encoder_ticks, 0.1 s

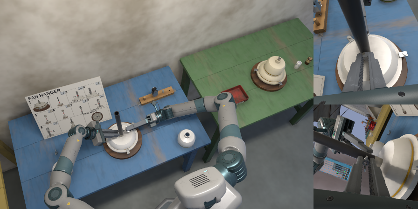R joints 56 50 -94 88 21 39 -66, 626 -115 132, 31 95 0, 24 -8 -97, 14. L joints 77 21 -94 71 -54 59 -77, 650 -47 132, -22 -68 -70, -94 34 -4, 12. Torso joints 686. Base. Camera 36 244 1655, 34 -34 -88, -68 -73 2
2689,2613,980,3053,2288,2486,1292,14,2929,2288,982,2855,1431,2714,1169,12,686,0,0,2048

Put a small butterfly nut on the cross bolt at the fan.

2689,2601,983,3050,2289,2477,1292,0,2928,2288,982,2856,1431,2713,1169,0,686,0,0,2048
